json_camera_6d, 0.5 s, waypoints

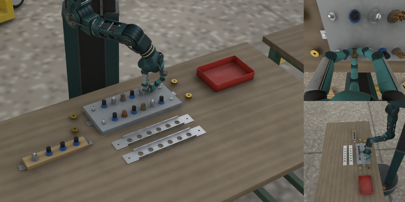R -7 -57 1968, -4 78 63, -100 -1 -4, 11, tips 0 -13 153, 12 7 153, -13 7 152. Base. Camera 1229, 4 -78 -63
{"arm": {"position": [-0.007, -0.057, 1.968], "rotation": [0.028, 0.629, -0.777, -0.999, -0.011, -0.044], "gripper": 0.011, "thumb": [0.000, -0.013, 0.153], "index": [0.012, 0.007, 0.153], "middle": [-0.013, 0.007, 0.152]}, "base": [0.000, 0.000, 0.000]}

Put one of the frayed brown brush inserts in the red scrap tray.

{"arm": {"position": [-0.004, -0.084, 1.947], "rotation": [0.030, 0.628, -0.777, -0.999, -0.013, -0.050], "gripper": 0.000, "thumb": [0.000, -0.005, 0.149], "index": [0.003, 0.002, 0.148], "middle": [-0.005, 0.004, 0.148]}, "base": [0.000, 0.000, 0.000]}
